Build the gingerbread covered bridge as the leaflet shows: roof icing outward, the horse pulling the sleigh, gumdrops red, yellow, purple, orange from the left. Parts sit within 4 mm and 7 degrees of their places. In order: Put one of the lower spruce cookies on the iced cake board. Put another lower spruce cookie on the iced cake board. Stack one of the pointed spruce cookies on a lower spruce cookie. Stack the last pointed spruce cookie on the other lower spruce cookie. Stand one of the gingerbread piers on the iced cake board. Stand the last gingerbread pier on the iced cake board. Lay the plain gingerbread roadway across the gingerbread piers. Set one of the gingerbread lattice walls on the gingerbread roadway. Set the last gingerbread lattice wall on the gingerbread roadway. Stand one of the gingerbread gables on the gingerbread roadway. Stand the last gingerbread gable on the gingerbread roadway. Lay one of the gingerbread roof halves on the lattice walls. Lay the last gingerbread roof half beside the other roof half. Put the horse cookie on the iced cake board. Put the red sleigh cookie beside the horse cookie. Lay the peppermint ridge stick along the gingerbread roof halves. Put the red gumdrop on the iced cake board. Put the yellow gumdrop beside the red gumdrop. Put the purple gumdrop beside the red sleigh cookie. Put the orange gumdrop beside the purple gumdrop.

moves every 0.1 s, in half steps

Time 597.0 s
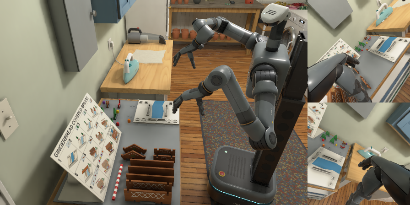C534 R543644561500600500407500537096t517487622i529606624m506607625r482607621e608605632 L538648453500600499593500464096t517513622i529394623m506393625r482393621e616670429

R500502500 L500502500
R500498500 L500498500
R500484500e500480500 L500484500e496478498
R500468500e500462500 L500468500e498460499
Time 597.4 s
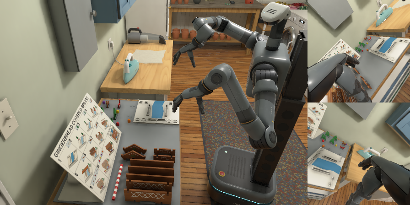C534 R543642561500600500407500537096t517487622i529606624m506607625r482607621e608603632 L538646453500600499593500464096t517513622i529394623m506393625r482393621e615668429

R502456501e501450498 L502456501e496450498
R502450501e503450499 L502450501e490448497
R500450500e501452498 L500450500e490448497
R500456500e501452498 L500458500e494452499
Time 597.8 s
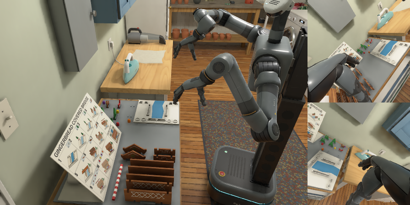C534 R543629561500600500407500537096t517487622i529606624m506607625r482607621e608593632 L538634453500600499593500464096t517513622i529394623m506393625r482393621e614657428

R500462500e501454498 L500462500e496456498
R502468501e500460500 L500468500e498458499
R502480501e499468502 L500478500e504466502
hold
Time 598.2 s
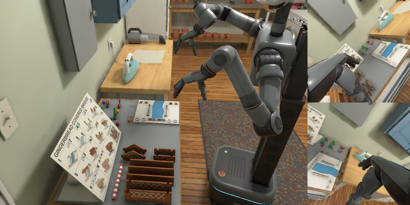C534 R543623562500600500407500537096t517487622i529606624m506607625r482607621e608585632 L538627453500600499593500464096t517513622i529394623m506393625r482393621e615649429

hold
L500504500
hold
hold
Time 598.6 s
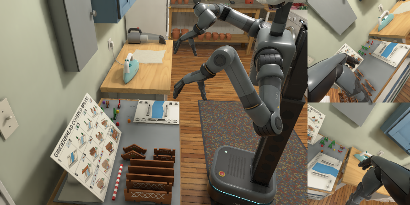C534 R543624561500600500407500537096t517487622i529606623m506607625r482607621e608585632 L538628453500600499593500464096t517513622i529394623m506393625r482393621e616649429

B500500501
B500500507
B501500517
B502500528
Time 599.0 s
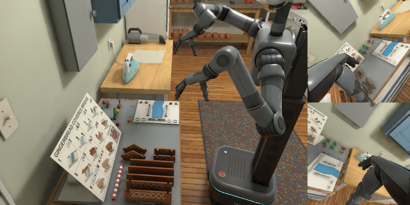C534 R542623558500600500406500534096t517487622i529606623m506607625r482607621e606584631 L540627450500600499594500467096t517513622i529394623m506393625r482393621e618649428

R500502496 L500502496 B503500537
B503500545
L501502498 B503500552
R501500498 L503502499 B504500559
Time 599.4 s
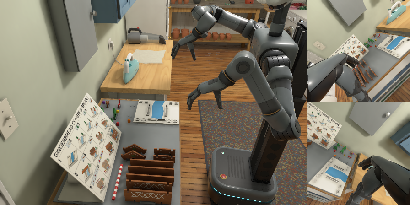C534 R539623543500600500402500522096t517487622i529606623m506607625r482607621e592584622 L550628435500600499598500479096t517513622i529394623m506393625r482393621e631649423

R501500498 B505500565
B505500571
B505500575
R501502498 B505500578
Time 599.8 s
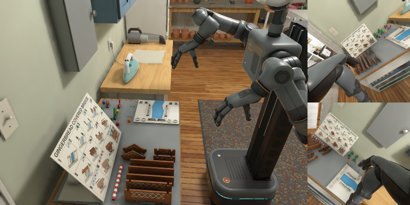C534 R538623512500600500400500498096t517487622i529606623m506607625r482607621e573584605 L575628411500600499600500502096t517513622i529394623m506393625r482393621e653649418

L503502499 B506500580
B506500581
B505500581
B505500579
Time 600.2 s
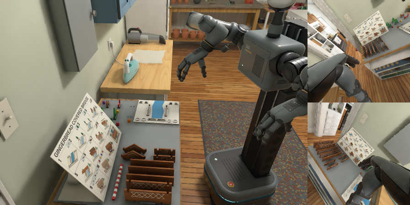C534 R545623482500600500403500474096t517487622i529606623m506607625r482607621e557584581 L606628393500600499596500527096t517513622i529394623m506393625r482393621e679649419

B505500576
B505500571
B505500567
B505500560
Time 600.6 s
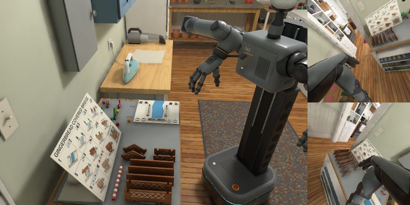C534 R557623458500600500411500454096t517487622i529606623m506607625r482607621e547584556 L635628384500600499589500546096t517513622i529394623m506393625r482393621e702649425

B504500554
R501502503 L499502502 B503500545
B502500537
B502500527
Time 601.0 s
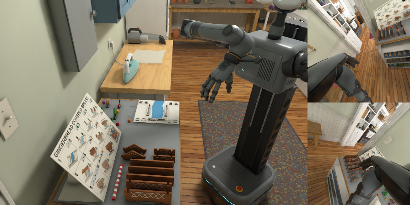C534 R567623445500600500418500443096t517487622i529606623m506607625r482607621e544584540 L654628381500600500582500558096t517513622i529394623m506393625r482393621e716649432

R499502502 B502500518
R497502501 L497502501 B501500508
R497502501 B506500501
B518500499
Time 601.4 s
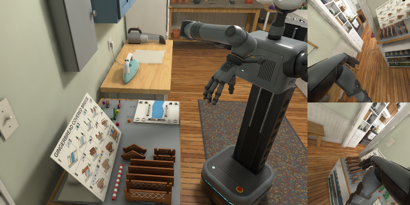C534 R567623443499600500419499441096t517487622i529606624m506607625r482607621e543584535 L656627381500600499580500559096t517513622i529394623m506393625r482393621e719649433

B533500499
B546500501
L490508490 B553500501
B554500501
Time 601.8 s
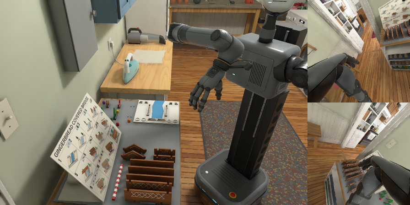C534 R549624430500600500419500441096t517487622i529606624m506607625r482607621e528584525 L638628368501600500580500559096t517513622i529394623m506393625r482393621e704649422

B548500501
B538500501
B524500500
B509500497
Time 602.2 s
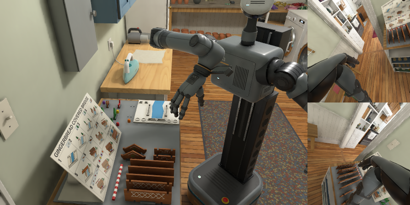C534 R533625422502600500419502441096t517487622i529606623m506607625r482607621e516583511 L622627360503600499580498560096t517513622i529394623m506393625r482393621e691651414

B502500490
B502500481
L512498502 B505500467
R481506501 B508500453
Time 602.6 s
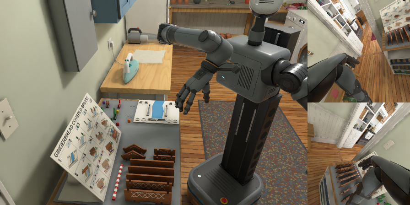C534 R537622426498600500416498446096t517487622i529606623m506607625r482607621e515583515 L621628358498600500584502555096t517513622i529394623m506393625r482393621e685651411

L462502500 B510500442
B511499433
R473508517 L474496515 B513500425
B514500422
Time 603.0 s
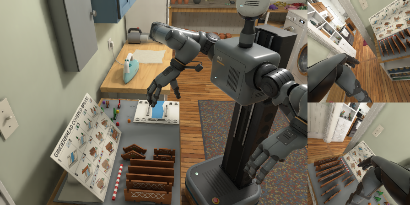C534 R507626444502600500407502464096t517487622i529606623m506607625r482607621e511584538 L577629361502600500593498537096t517513622i529394623m506393625r482393621e660650398

R535482507 L532490508 B513500419
B513501418
B513501419
B513501422
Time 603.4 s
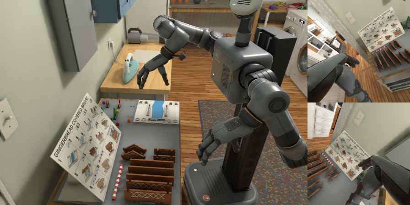C534 R497622470499600500401499486096t517487622i529606623m506607625r482607621e516583561 L546627374499600499599501515096t517513622i529394623m506393625r482393621e629651392

B514501426
L482510495 B513502434
B512502444
B509502455
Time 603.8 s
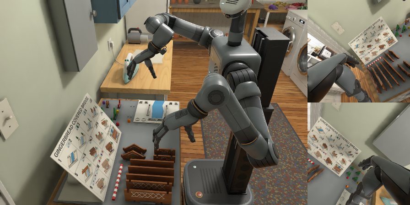C534 R483624491500600500400500504096t517487622i529606623m506607625r482607621e523583579 L515628388501600499600499497096t517513622i529394623m506393625r482393621e601650391

R516494500 B507502467
L510500499 B504502480
hold
R501504494 L503504495
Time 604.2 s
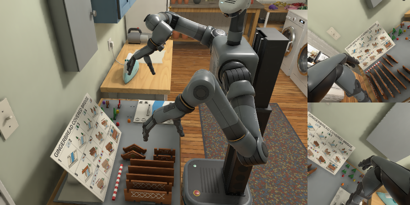C534 R482624499500600500400500509096t517487622i529606623m506607625r482607621e526583585 L508628393500600499600500492096t517513622i529394623m506393625r482393621e591650392

hold
hold
hold
hold
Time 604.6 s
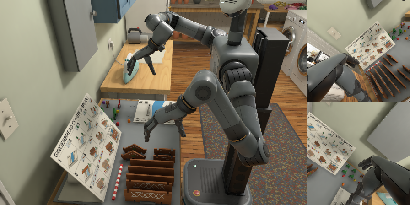C534 R483623498500600500400500509096t517487622i529606623m506607625r482607621e526583584 L509628393500600499600500492096t517513622i529394623m506393625r482393621e592650392

hold
hold
hold
hold
